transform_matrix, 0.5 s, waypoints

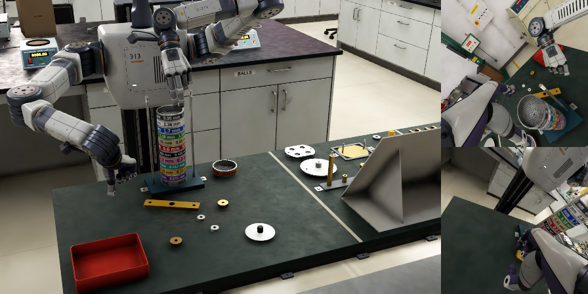R 533 -190 90, -2 1 -100, -89 45 2, 22, tips 17 21 106, 17 73 108, 6 44 74, -10 40 66, -22 39 60. L 411 16 295, 1 9 -100, -100 6 0, 96, tips 15 9 124, 24 -102 126, 6 -102 125, -10 -41 65, -21 -39 59. Base. Camera 1772 -300 800, -85 29 -43, 32 95 -1
right matrix: -0.450 -0.893 -0.019 0.533 -0.893 0.450 0.014 -0.190 -0.004 0.024 -1.000 0.090; gripper: 0.022; thumb: 0.017 0.021 0.106; index: 0.017 0.073 0.108; middle: 0.006 0.044 0.074; ring: -0.010 0.040 0.066; little: -0.022 0.039 0.060
left matrix: -0.063 -0.998 0.008 0.411 -0.994 0.063 0.088 0.016 -0.089 -0.003 -0.996 0.295; gripper: 0.096; thumb: 0.015 0.009 0.124; index: 0.024 -0.102 0.126; middle: 0.006 -0.102 0.125; ring: -0.010 -0.041 0.065; little: -0.021 -0.039 0.059
base: 0.000 0.000 0.000

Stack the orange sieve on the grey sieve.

right matrix: -0.450 -0.893 -0.020 0.533 -0.893 0.450 0.012 -0.189 -0.002 0.023 -1.000 0.090; thumb: 0.017 0.021 0.107; middle: 0.006 0.044 0.075
left matrix: -0.609 -0.792 0.049 0.415 -0.789 0.611 0.069 0.132 -0.084 0.003 -0.996 0.261; middle: 0.006 -0.103 0.125; ring: -0.010 -0.040 0.066
